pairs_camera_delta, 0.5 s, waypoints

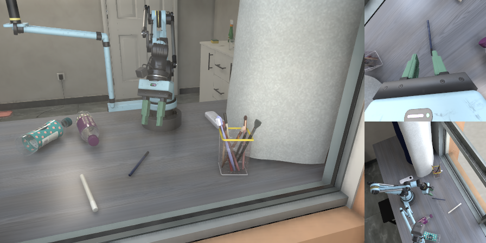R -91 0 858, -11 99 -1, -97 -10 23, 36. Camera 460, 0 -92 -40

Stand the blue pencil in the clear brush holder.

position x=-20 y=+52 z=+24 rotation rx=+5.6 ry=+1.7 rz=-0.7
